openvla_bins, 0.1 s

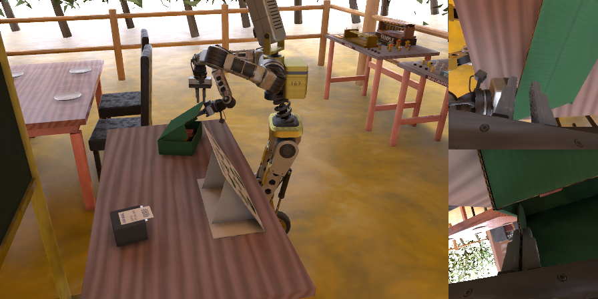R -161 -188 2131, -89 33 31, -18 38 -91, 2. L -119 -250 1980, 0 88 47, -99 -5 9, 20. Base. Camera 906, -2 -89 -45

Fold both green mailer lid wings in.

129 129 129 131 125 130 29 128 132 131 128 129 128 45 128 128 128
